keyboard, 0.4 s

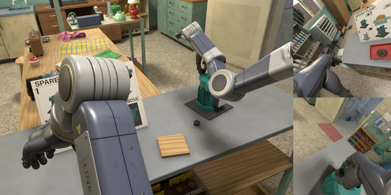R 247 486 1007, -2 100 1, 77 1 63, 10, tips 15 30 124, 16 65 125, 7 45 63, -10 42 56, -22 41 52. L -163 338 306, 0 100 0, 89 0 -45, 96, tips 15 12 123, 21 -106 124, 4 -106 125, -13 -107 122, -28 -104 102. Base. Camera 667, -2 53 85, 100 4 0

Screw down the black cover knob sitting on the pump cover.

R> f1 w1 e26 x10 thumb -2 -13 4 index -2 13 4
